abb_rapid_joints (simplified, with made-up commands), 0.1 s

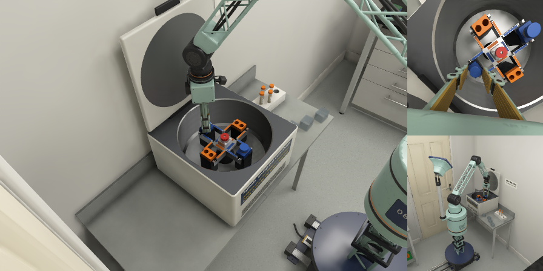R joints 72 46 100 0 35 -26, 277 -762 236, 0 0 -100, 71 70 0, 48. Torso joints 237. Base. Camera 875 -159 1167, -45 -46 -77, -66 74 -6
MoveAbsJ [72.0,45.8,99.7,-0.3,34.5,-26.4], v10, fine, tool0;
g_MoveTo 48.1;
Set_torso [237.2];
Set_base [0.0,0.0,0.0];

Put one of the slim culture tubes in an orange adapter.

MoveAbsJ [72.3,44.0,99.6,-0.3,36.3,-26.7], v150, fine, tool0;
